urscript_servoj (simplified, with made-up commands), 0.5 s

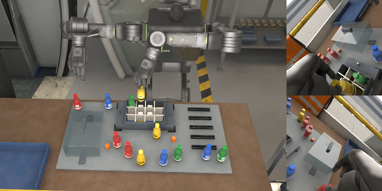R joints 124 90 -78 115 -91 88 -155, 400 -428 214, 6 0 -100, 100 0 6, 20, tips 15 23 125, 15 71 125, 6 44 75, -10 40 66, -22 39 60. L joints 126 1 -90 95 81 -72 71, 425 -171 185, 5 -3 -100, -86 50 -6, 3, tips 15 -32 124, 16 -56 126, 7 -45 63, -10 -43 56, -22 -42 50. Torso joints 204. Base. Camera 1336 -132 1087, -69 -2 -73, -3 100 0
right: servoj([2.1641, 1.5764, -1.3622, 2.0150, -1.5835, 1.5400, -2.7038])
right: rq_move(202)
right: set_thumb([0.015, 0.023, 0.125])
right: set_index([0.015, 0.071, 0.125])
right: set_middle([0.006, 0.044, 0.075])
right: set_ring([-0.010, 0.040, 0.066])
right: set_little([-0.022, 0.039, 0.060])
left: servoj([2.2021, 0.0089, -1.5652, 1.6555, 1.4123, -1.2534, 1.2347])
left: rq_move(246)
left: set_thumb([0.015, -0.032, 0.124])
left: set_index([0.016, -0.056, 0.126])
left: set_middle([0.007, -0.045, 0.063])
left: set_ring([-0.010, -0.043, 0.056])
left: set_little([-0.022, -0.042, 0.050])
set_torso([0.204])
set_base([0.000, 0.000, 0.0000])

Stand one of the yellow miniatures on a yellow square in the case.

right: servoj([2.1675, 1.5753, -1.3589, 2.0137, -1.5816, 1.5446, -2.7040])
right: rq_move(203)
right: set_thumb([0.015, 0.022, 0.125])
right: set_index([0.015, 0.072, 0.125])
right: set_little([-0.021, 0.039, 0.060])
left: servoj([2.1178, -0.0026, -1.6634, 1.7167, 1.3000, -1.1819, 1.3333])
left: rq_move(254)
left: set_thumb([0.016, -0.047, 0.120])
left: set_index([0.019, -0.042, 0.121])
left: set_little([-0.021, -0.042, 0.050])
set_torso([0.203])
set_base([0.000, 0.000, -0.0001])
